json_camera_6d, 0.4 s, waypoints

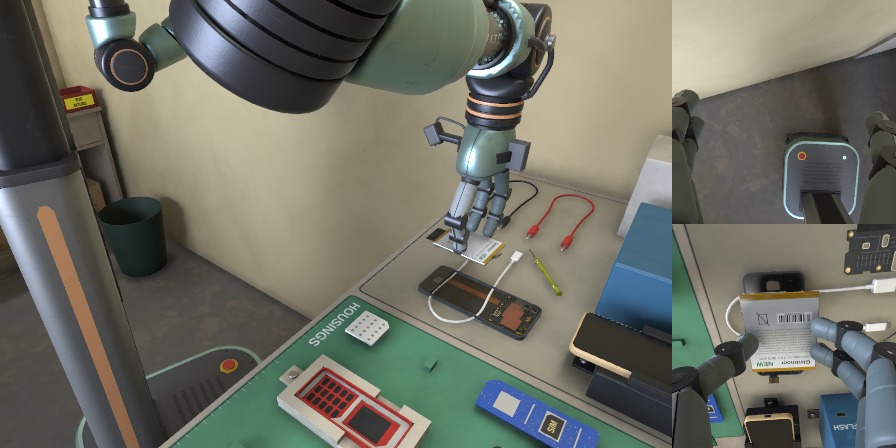R 176 11 580, 0 86 52, 65 -39 65, 41, tips 0 -29 145, 12 29 146, -12 29 147. L -107 -361 1070, 30 69 65, 55 43 -72, 126, tips 0 75 145, 12 -74 147, -12 -74 147. Base. Camera 398, 0 -86 -51
{"right": {"position": [0.176, 0.011, 0.580], "rotation": [-0.758, -0.335, 0.560, 0.653, -0.393, 0.648], "gripper": 0.041, "thumb": [0.000, -0.029, 0.145], "index": [0.012, 0.029, 0.146], "middle": [-0.012, 0.029, 0.147]}, "left": {"position": [-0.107, -0.361, 1.070], "rotation": [0.780, -0.575, 0.247, 0.547, 0.434, -0.716], "gripper": 0.126, "thumb": [0.000, 0.075, 0.145], "index": [0.012, -0.074, 0.147], "middle": [-0.012, -0.074, 0.147]}, "base": [0.000, 0.000, 0.000]}

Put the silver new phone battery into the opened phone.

{"right": {"position": [0.178, 0.055, 0.592], "rotation": [-0.758, -0.326, 0.565, 0.653, -0.394, 0.647], "gripper": 0.026, "thumb": [0.000, -0.021, 0.143], "index": [0.012, 0.023, 0.145], "middle": [-0.012, 0.022, 0.145]}, "left": {"position": [-0.107, -0.361, 1.070], "rotation": [0.780, -0.575, 0.247, 0.547, 0.434, -0.716], "gripper": 0.126, "thumb": [0.000, 0.075, 0.145], "index": [0.012, -0.074, 0.147], "middle": [-0.012, -0.074, 0.147]}, "base": [0.000, 0.000, 0.000]}
